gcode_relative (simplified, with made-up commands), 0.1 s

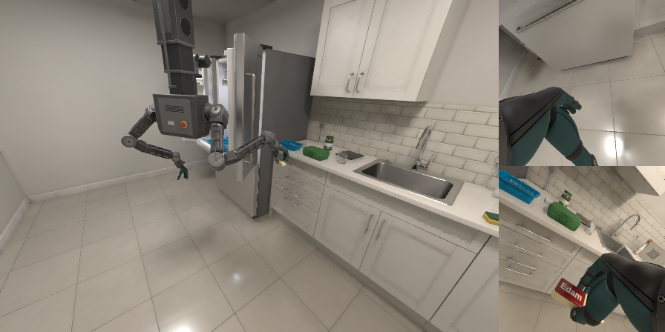R 159 -658 1005, 5 -9 -99, 64 -76 10, 28, tips 14 21 124, 21 63 126, 4 64 125, -12 64 121. L 146 222 689, -35 0 -94, -94 0 35, 96, tips 15 12 123, 21 -106 124, 4 -106 125, -13 -107 122. Base. Camera -1032 -864 1472, 86 32 -40, 36 -93 3

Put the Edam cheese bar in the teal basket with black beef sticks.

T1 G91 G1 X0.0 Y0.0 Z0.0 A0.0 B0.0 C0.0 S13.1
M100 (base) 14.0 24.7 -2.8
